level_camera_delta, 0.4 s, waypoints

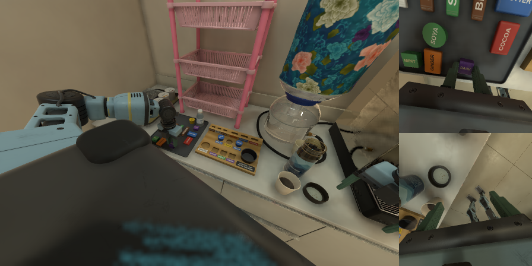R 444 388 129, 0 100 0, 30 0 -95, 100. L -144 520 476, -2 100 -1, 88 1 -48, 30. Base. Head 39 43. Camera 549, 0 68 73, 100 0 0

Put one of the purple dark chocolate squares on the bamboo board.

R500500500500500500500 L500494500500500500497 B500500500
